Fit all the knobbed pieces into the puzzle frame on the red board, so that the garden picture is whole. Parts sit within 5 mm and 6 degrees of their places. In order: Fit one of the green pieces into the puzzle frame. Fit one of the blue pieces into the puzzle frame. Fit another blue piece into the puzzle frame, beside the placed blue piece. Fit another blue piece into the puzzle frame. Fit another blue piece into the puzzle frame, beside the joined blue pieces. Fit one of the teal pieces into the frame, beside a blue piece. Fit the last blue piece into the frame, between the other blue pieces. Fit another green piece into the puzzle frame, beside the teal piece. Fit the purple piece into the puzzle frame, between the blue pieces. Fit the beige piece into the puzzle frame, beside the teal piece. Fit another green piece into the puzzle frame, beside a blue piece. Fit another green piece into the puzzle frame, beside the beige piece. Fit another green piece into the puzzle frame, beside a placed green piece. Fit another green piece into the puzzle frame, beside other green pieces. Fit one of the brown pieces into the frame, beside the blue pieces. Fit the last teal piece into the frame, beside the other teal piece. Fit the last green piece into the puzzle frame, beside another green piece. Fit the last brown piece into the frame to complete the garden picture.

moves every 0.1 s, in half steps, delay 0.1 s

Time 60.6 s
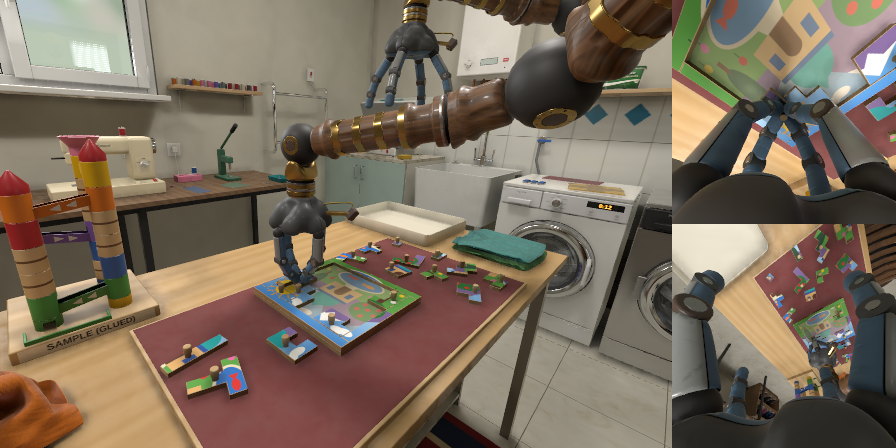C518 R545488473500600500445500416196t500390679i609500679m500609679r391500679e644433480 L481583412499600500569501427007t500513678i514500679m500486679r487500679e565489362

L495516501
L496512500
L497510501r515499491
hold
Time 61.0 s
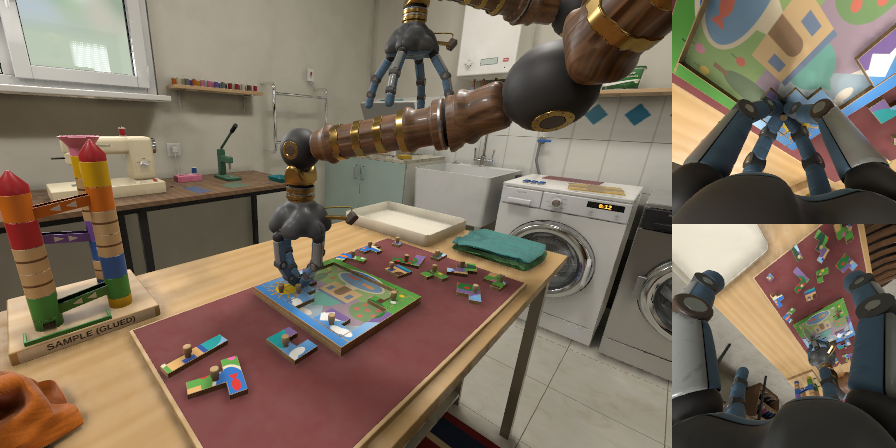C518 R545488473500600500445500416196t500390679i609500679m500609679r391500679e644433480 L481585412499600500569501427007t500513678i514500679m500486679r487500679e564490362

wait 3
Lt500495497i492500495m500509495r509499495
L497504501t500499500i499500500m500501500r501500500
Lt500501500i501500500m500499500r499500500
Lt500502500i501500500m500499500r499500500
Lt500502499i502500499m500498499r498500499
L496504502t500503499i502500499m500498499r498500499
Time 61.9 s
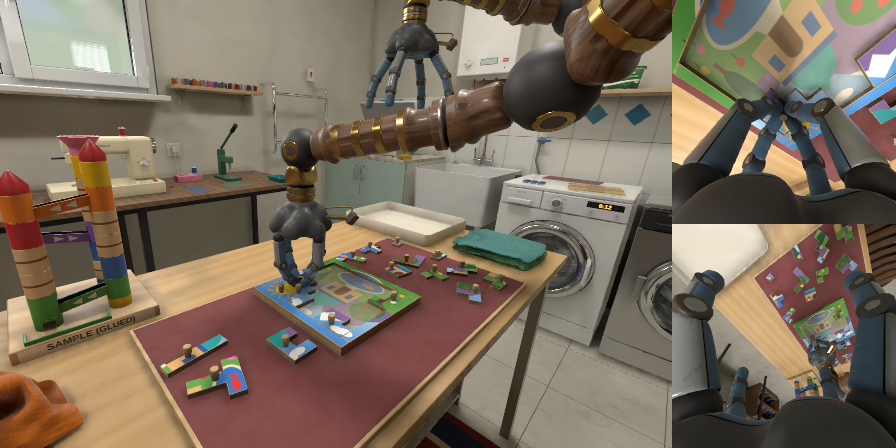C518 R545488473500600500445500416196t500390679i609500679m500609679r391500679e644433480 L481585412499600500569501427012t500515679i516500679m500484680r485500680e564490361

L495496501t500505500i505500500m500494500r494500500
L496488500m500496500r495500500
L496480500
L491472495500502500500
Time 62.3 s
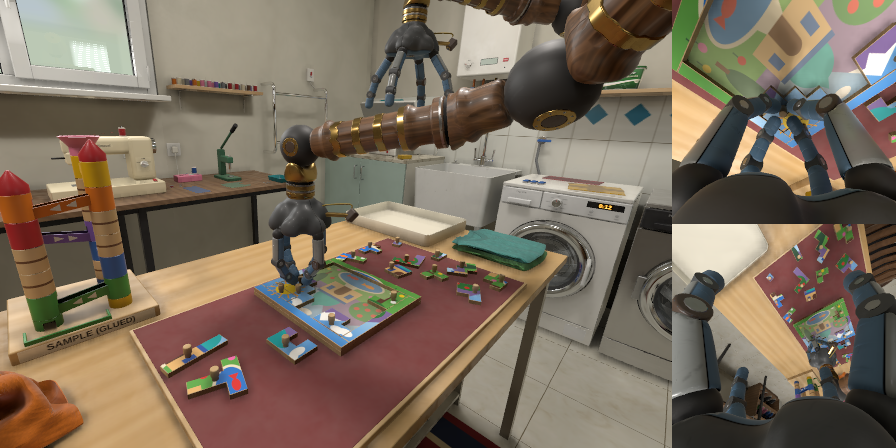C518 R545488473500600500445500416196t500390679i609500679m500609679r391500679e644433480 L481583412499600500569501427021t500520678i520500679m500480679r480500679e565490362

L479474476498508499500e532492505
L466484455499516497500e523500500
L448496430501524498500e513516489
L434502411500528500500e506526482
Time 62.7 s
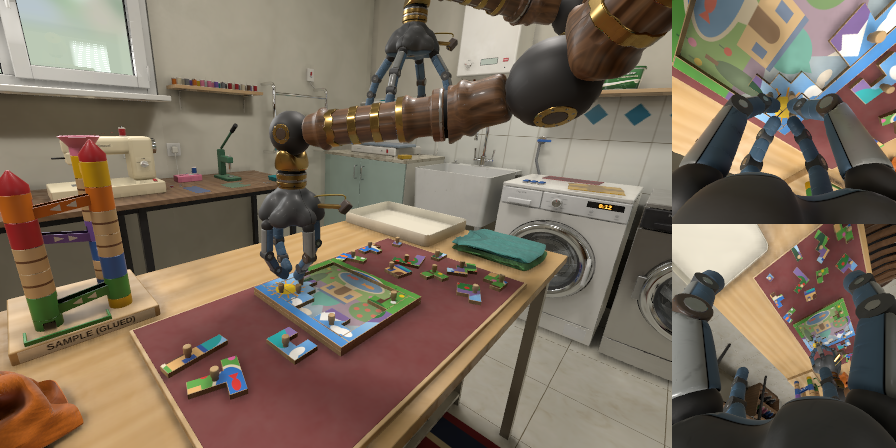C518 R545488473500600500445500416196t500390679i609500679m500609679r391500679e644433480 L476577405500600501562500421021t500520679i521500679m500479679r479500679e565488362

L427504402500532500500e493530480
L425504399498532499500e485532478
L425504399498532499500e482532476
L426506400500534500500e478530474
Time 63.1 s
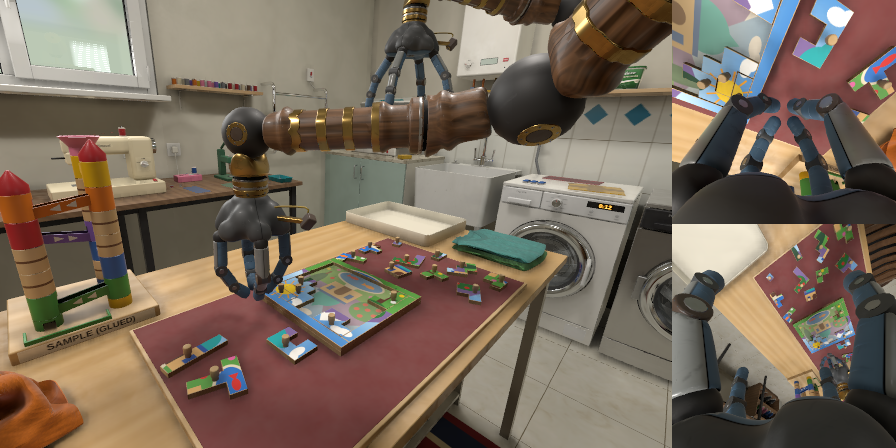C518 R545488472500600500445500416196t500390679i609500679m500609679r391500679e644433480 L459577380500600500538500408021t500520679i521500679m500479679r479500679e555496357

L427506402500532500500e477528473
L431508407500530500500e475528472
L443514423499526502500e480526475
L459522444499518502500
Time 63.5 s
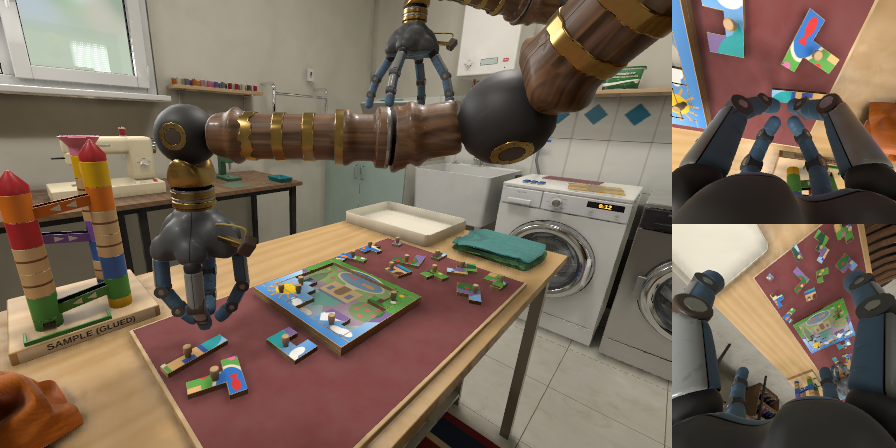C518 R545488472500600500445500416196t500390679i609500679m500609679r391500679e644433480 L445578359500600500516500401021t500520679i521500679m500479679r479500679e544501350

L476532470500510500500
L490538490
L494536499
L496530500
